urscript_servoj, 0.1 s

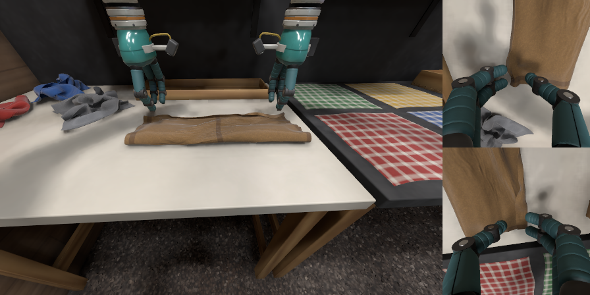R joints 108 46 -113 77 112 -59 50, 561 -172 58, 4 0 -100, 99 -10 4, 27, tips 0 -22 146, 12 21 146, -12 21 147. L joints 105 43 -105 74 107 -64 43, 568 149 58, 4 0 -100, -100 7 -4, 26, tips 0 22 146, 12 -21 146, -12 -21 146. Torso joints 471. Base. Head -3 40. Camera 192 -4 211, 77 -4 -64, -5 -100 0
servoj([1.8921, 0.8034, -1.9729, 1.3506, 1.9572, -1.0266, 0.8745]) # right
rq_move(201) # right
set_thumb([0.000, -0.022, 0.146]) # right
set_index([0.012, 0.021, 0.146]) # right
set_middle([-0.012, 0.021, 0.147]) # right
servoj([1.8245, 0.7590, -1.8362, 1.2927, 1.8704, -1.1126, 0.7531]) # left
rq_move(203) # left
set_thumb([0.000, 0.022, 0.146]) # left
set_index([0.012, -0.021, 0.146]) # left
set_middle([-0.012, -0.021, 0.146]) # left
set_torso([0.471])
set_base([0.000, 0.000, 0.0000])
set_head([-0.0508, 0.6980])

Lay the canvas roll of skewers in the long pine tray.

servoj([1.9025, 0.8097, -1.9731, 1.3768, 1.9569, -1.0294, 0.8837]) # right
rq_move(163) # right
set_thumb([0.000, -0.035, 0.146]) # right
set_index([0.012, 0.034, 0.146]) # right
set_middle([-0.012, 0.034, 0.147]) # right
servoj([1.8484, 0.7635, -1.8654, 1.3250, 1.8831, -1.0923, 0.7733]) # left
rq_move(165) # left
set_thumb([0.000, 0.035, 0.146]) # left
set_index([0.012, -0.033, 0.146]) # left
set_middle([-0.012, -0.034, 0.146]) # left
set_head([-0.0490, 0.6953])
